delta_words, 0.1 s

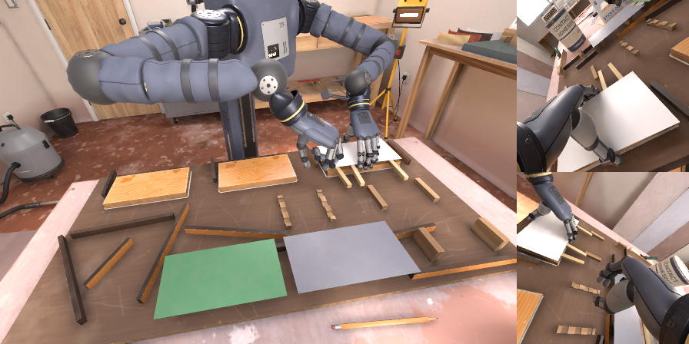R 114 333 436, 0 100 0, 99 0 -10, 24, tips 15 27 124, 24 66 125, 6 66 125, -10 40 66, -21 39 60. L 273 446 616, -5 100 -4, -13 3 99, 96, tips 14 23 116, 22 -112 121, 4 -110 123, -12 -110 120, -28 -102 104. Base. Camera 482, -4 63 78, 100 6 0

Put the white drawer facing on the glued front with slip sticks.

R right 23 down 14 away 11 ccw 3 open 1t500500500i500500500m500500500r500500500l500500499 L down 1 away 1 tipaway 0t500500500i500499500r499500500l500499499 B500500500
